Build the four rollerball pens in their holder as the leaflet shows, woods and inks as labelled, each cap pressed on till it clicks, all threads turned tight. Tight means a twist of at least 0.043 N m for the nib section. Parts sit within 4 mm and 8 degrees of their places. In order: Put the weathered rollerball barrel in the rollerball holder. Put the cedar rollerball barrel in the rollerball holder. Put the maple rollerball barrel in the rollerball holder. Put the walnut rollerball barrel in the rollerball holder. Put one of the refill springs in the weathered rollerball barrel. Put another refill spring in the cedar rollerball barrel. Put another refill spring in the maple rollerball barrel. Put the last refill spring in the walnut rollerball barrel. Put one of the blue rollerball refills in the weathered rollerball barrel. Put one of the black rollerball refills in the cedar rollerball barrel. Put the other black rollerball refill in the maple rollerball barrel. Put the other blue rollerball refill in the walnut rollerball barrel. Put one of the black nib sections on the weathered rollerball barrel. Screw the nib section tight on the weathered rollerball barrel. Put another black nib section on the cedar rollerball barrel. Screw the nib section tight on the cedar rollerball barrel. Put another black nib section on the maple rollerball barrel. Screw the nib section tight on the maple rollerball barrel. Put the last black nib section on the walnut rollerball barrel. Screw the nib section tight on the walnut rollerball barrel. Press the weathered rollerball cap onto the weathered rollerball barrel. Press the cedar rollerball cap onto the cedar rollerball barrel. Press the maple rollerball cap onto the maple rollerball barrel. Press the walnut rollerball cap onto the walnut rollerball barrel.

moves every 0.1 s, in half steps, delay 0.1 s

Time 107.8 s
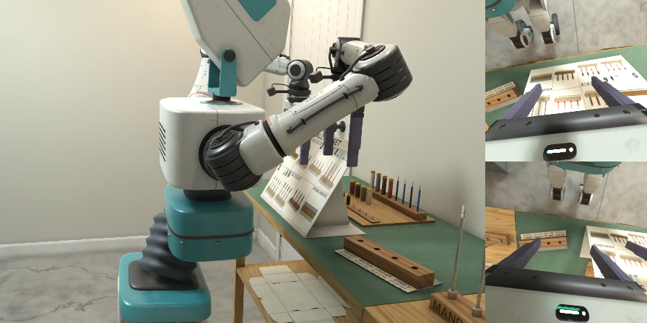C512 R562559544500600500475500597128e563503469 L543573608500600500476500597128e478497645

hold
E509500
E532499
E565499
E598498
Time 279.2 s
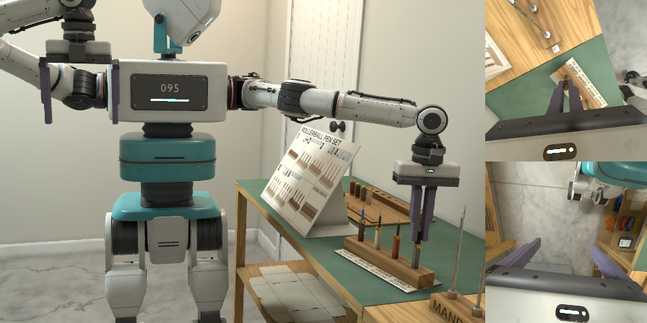C512 R413536511500600500598500520128e343491528 L601595502500600500401500514011e533521533

L500506500500606500500e498498501
L500506500500606500500
L500506500502606499500e504494501
L500506500502606499500
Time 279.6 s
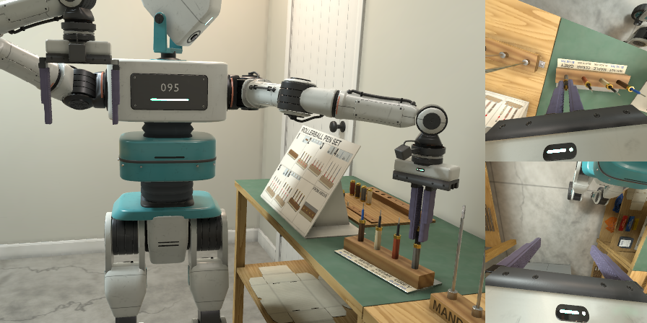C512 R413537511500600500598500520128e343491528 L601595502500600500433500574011e533520533

L500506500500604500500
L500506500500604500500
L501506502500606500500
L500506500500606500500e504492501
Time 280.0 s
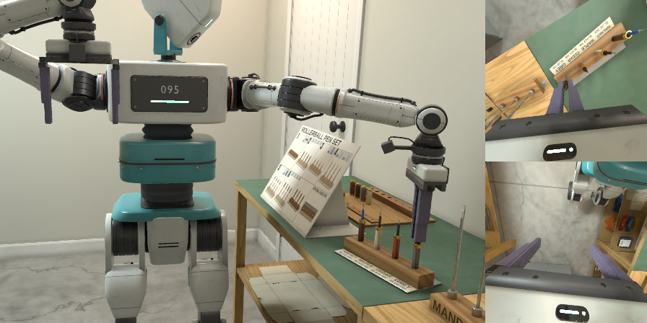C512 R413536511500600500598500520128e343492528 L601595502500600500516500599011e533519534

L500506500502604499500
L500506500502604499500
L500506500500606500500
L500506500500606500500e500496500
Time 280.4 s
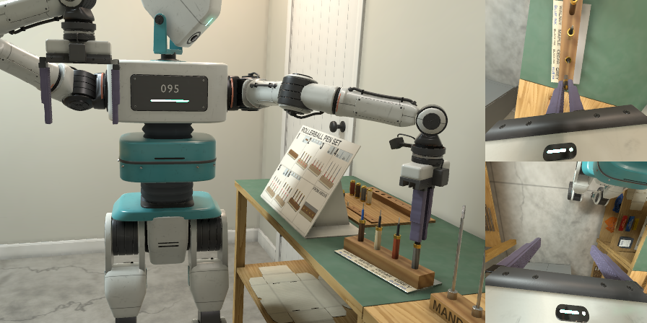C512 R413536511500600500598500520128e343491528 L601595502500600500581500558011e533518534

L500506500500604500500
L500506500500604500500
L500506500500606500500e503494501
L500506500500606500500
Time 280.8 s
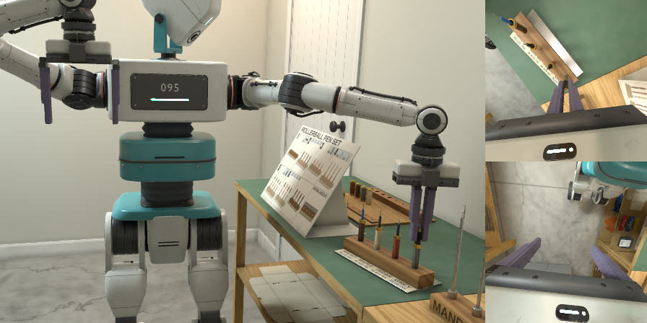C512 R413536511500600500598500520128e343491528 L601595502500600500600500493011e533517534

L500506500500604500500
L500506500500604500500e503494501
L500506500500606500500
L500506500500606500500
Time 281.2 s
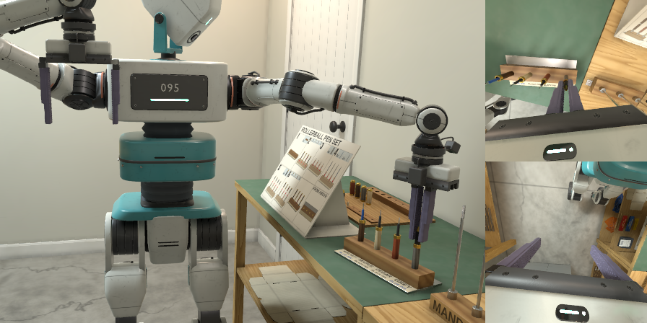C512 R413536511500600500598500520128e343491528 L601595502500600500557500418011e534516534

L500506500500598500510e501494502
L500506500500560500500
L500506500500522500500
hold
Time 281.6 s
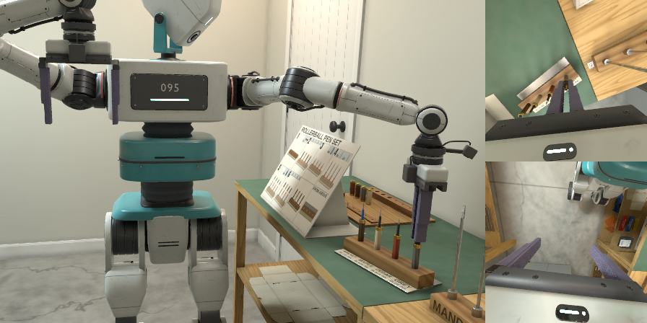C512 R413537511500600500598500520128e343491528 L601595502500600500495500400011e534514534

hold
hold
L500500500500492500500
L500500500500454500500
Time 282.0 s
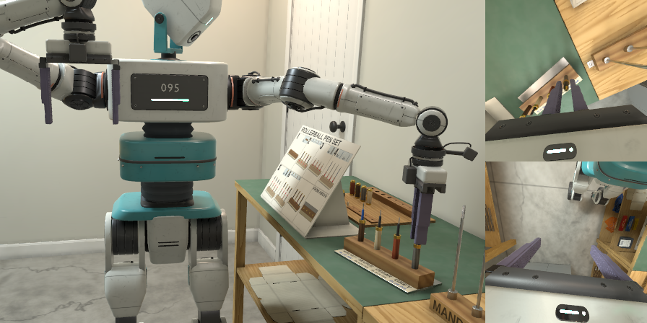C512 R413536511500600500598500520128e343491528 L601596502500600500493500400021e534515534

L500498500500414500500
L500498500500398500500e496502499
L500498500500394500500
L500498500500394500500
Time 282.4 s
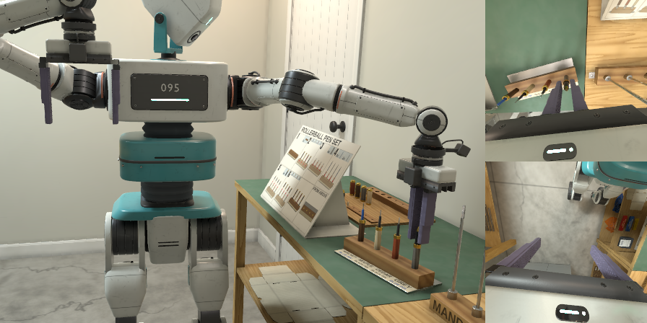C512 R413536511500600500598500520128e343491528 L601595502500600500536500407021e534516534

L500498500500394500500e499506498
L500498500500394500500
L500498500500394500500
L500500500500392500500e502502499
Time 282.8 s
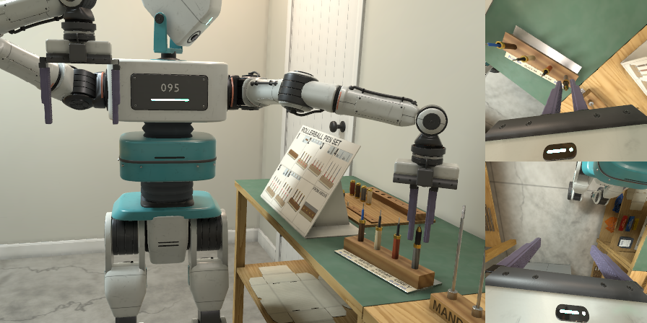C512 R413536511500600500598500520128e343491528 L601595502500600500596500471021e533517534

L499500498500392500500
L500500500500394500500
L500500500500394500500
L500500500500394500500e504498501
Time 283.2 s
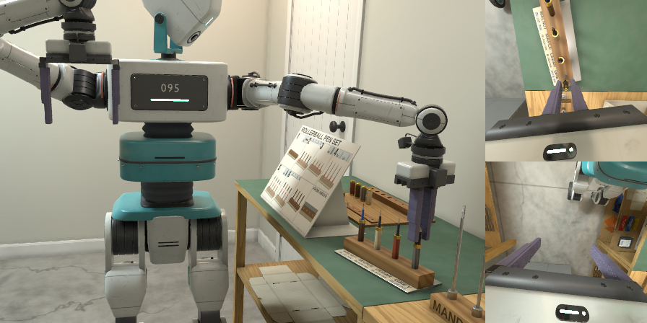C512 R413536511500600500598500520128e343491528 L601595502500600500586499550021e533518534

L500502500498394501500
L500500500498394501500
L500500500500394500500
L500500500500394500500e502500499
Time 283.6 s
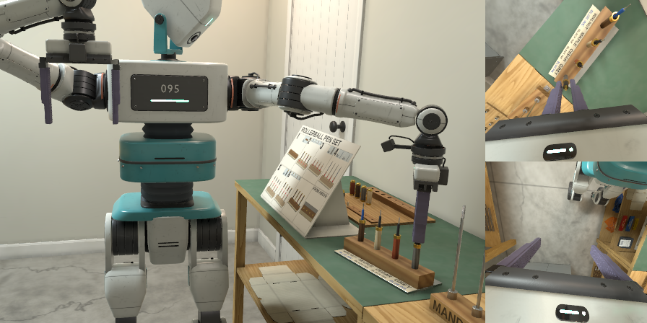C512 R413536511500600500598500520128e343491528 L601595502500600500533500595021e533519533

L500500500500394500500
L500500500498392501500
L500502500500392500500
L500500500500394500500e502504499
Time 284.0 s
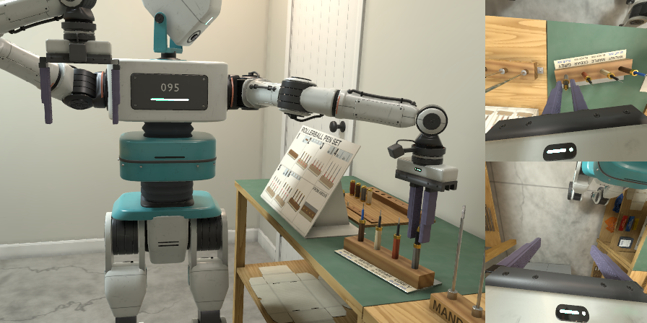C512 R413536511500600500598500520128e343491528 L601595502500600500445500583021e533520533

L500500500500394500500
L500498500500394500500
L500500500500394500500e498500501
L500502500500394500500
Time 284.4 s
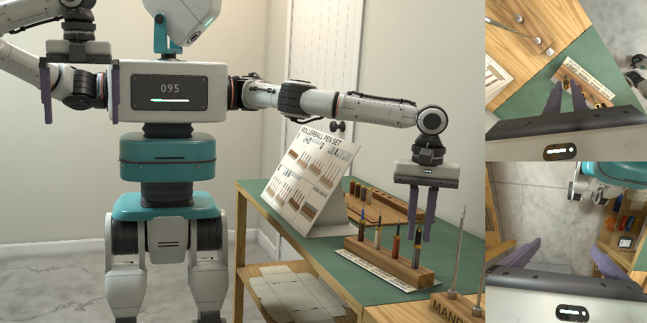C512 R413536511500600500598500520128e343491528 L601595502500600500404500527021e533521533

L500500500500392500500
L500500500499392498500e499498498
L500500500499402498500
L500498500500440500500
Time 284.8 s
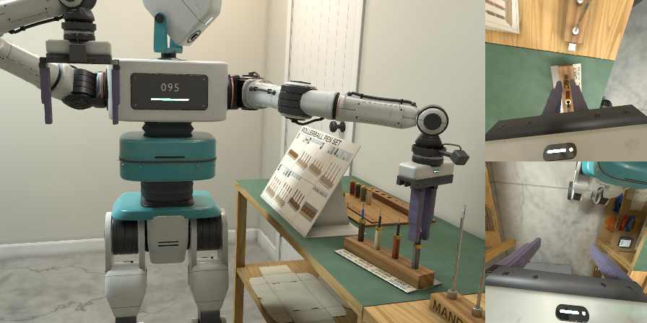C512 R413537511500600500598500520128e343491528 L601595502500600500420500440021e533521533

L500500500500478500500
hold
L500500500500502500479
hold
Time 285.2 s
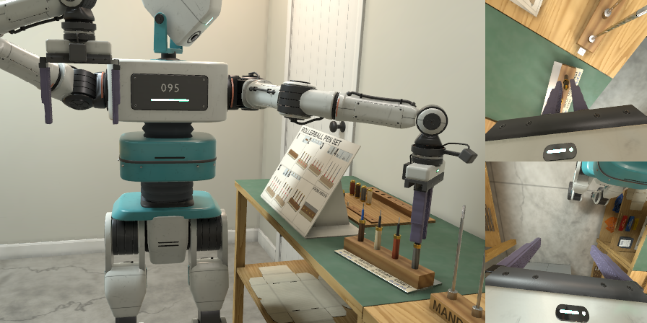C512 R413536511500600500598500520128e343491528 L601595502500600500440500420021e532522533

L500500500500500500500
L500500500
hold
hold
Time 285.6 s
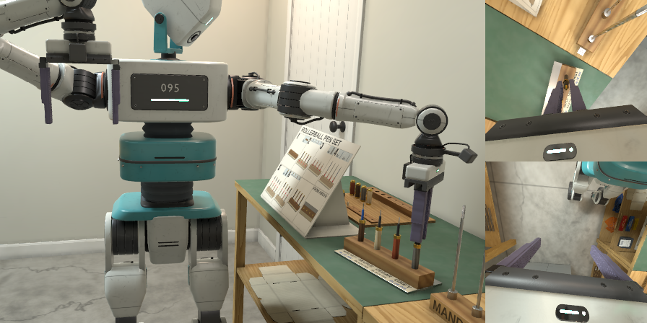C512 R413536511500600500598500520128e343491528 L601595502500600500439500420012e532522533

hold
hold
L500504500500508500500
L500514500500524500500
L500520500500546500500
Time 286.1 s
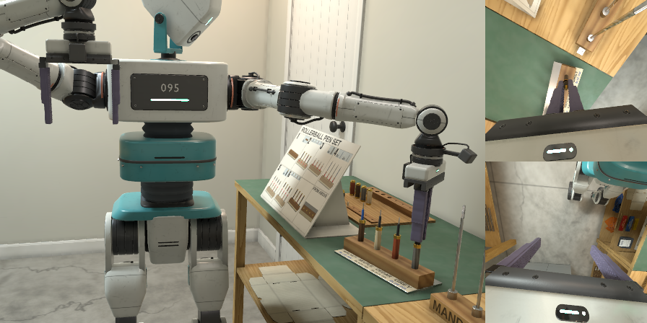C512 R413536511500600500598500520128e343491528 L601595502500600500435500424011e533522533

L502524499500572500500
L502522499501590502500
L501522502501594502500
L501520502500594500500
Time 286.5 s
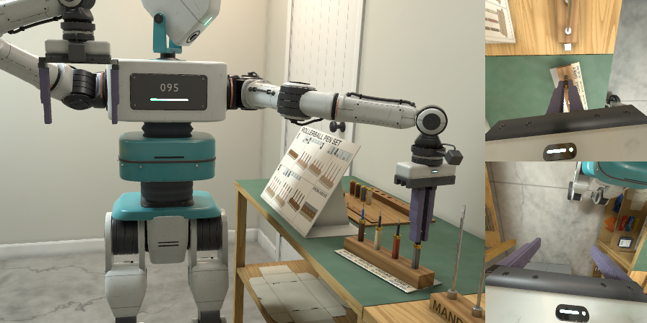C512 R413537511500600500598500520128e343491528 L601595502500600500405500470011e533522533

L499520503502596499500
L500520500502596499500
L501522502503596501500
L501522502503596501500
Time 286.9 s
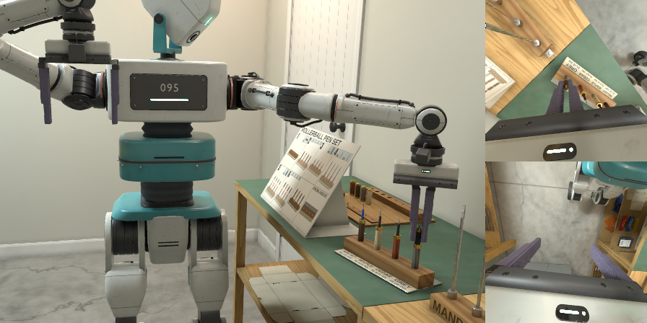C512 R413537511500600500598500520128e343491528 L601595502500600499408501540011e532523533

L501520502502594499500
L501522502502594499500
L503520501502596499500
L503520501501596502500
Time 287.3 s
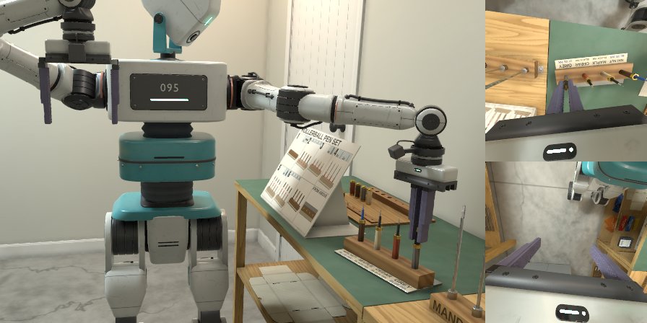C512 R413536511500600500598500520128e343491528 L601595502501600500457501590012e532524533

L500520500501596502500
L498520501502596499500
L498520501502596499500
L500522500503596501500
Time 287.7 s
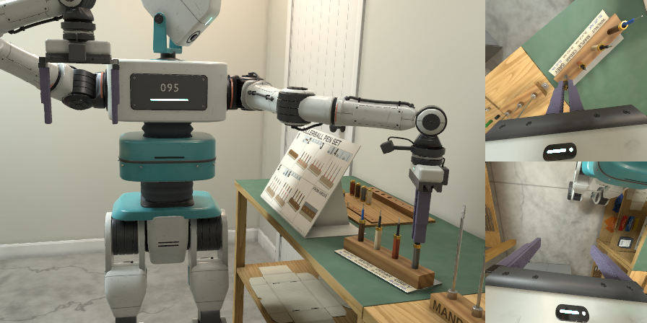C512 R413536511500600500598500520128e343491528 L601595502501600500527500596011e532525533

L500520500501594502500
L501520502501594502500
L501520502503572501500
L498520501502534499500
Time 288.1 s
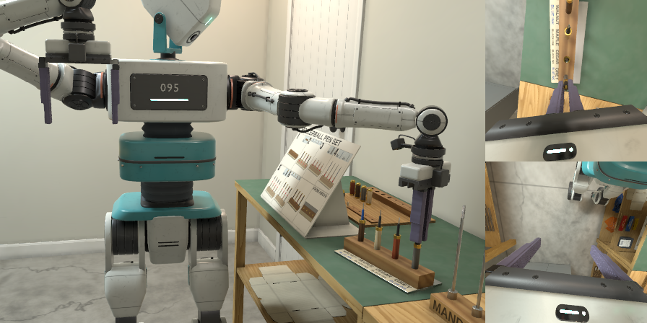C512 R413536511500600500598500520128e343491528 L601595502500600499582500557011e533527533

hold
hold
hold
L501512502
L501506502501500502513
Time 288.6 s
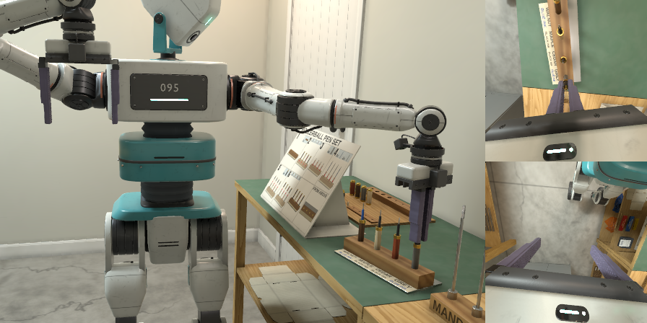C512 R413536511500600500598500520128e343491528 L601595502501600500587499550011e532527533

L501504502
hold
hold
hold
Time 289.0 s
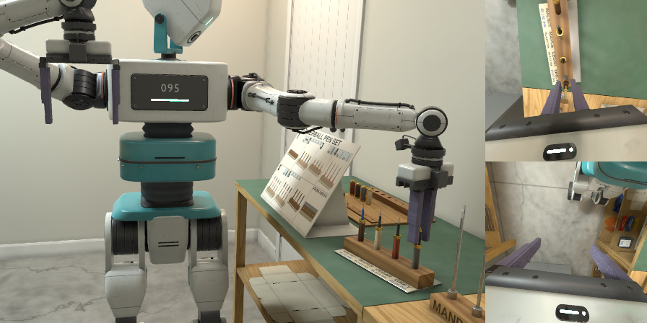C512 R413536511500600500598500520128e343491528 L601596502500600500587500550024e532527533

hold
L500486500500494500500e504486499
L500466500500486500500e501472497
L500448500500480500500
L499436504500474500500
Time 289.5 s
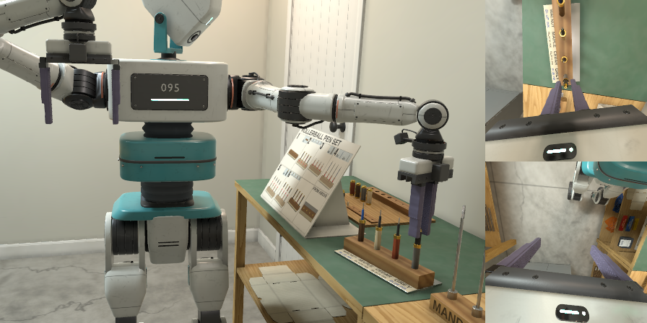C512 R413537511500600500598500520128e343491528 L601591503500600500583500556024e532524533

L504430524500470500500
L508434548500468500500
L508454556500468500500
L508480556501468502500
